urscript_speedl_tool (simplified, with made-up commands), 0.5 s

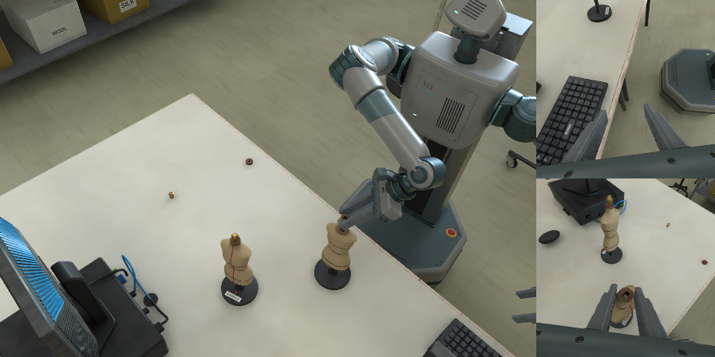R 207 1012 699, -61 79 6, 10 0 99, 32. L 692 1196 536, -50 83 25, 45 0 90, 67. Base. Camera 2048, 0 77 64, 100 0 0

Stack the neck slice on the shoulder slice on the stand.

right: speedl(in_tool([-0.037, 0.000, 0.048, 0.00, 0.00, 0.00]), a=5)
right: rq_move(213)
left: speedl(in_tool([0.000, 0.000, 0.000, 0.00, 0.00, 0.00]), a=5)
left: rq_move(121)
set_base([0.000, 0.000, 0.000])
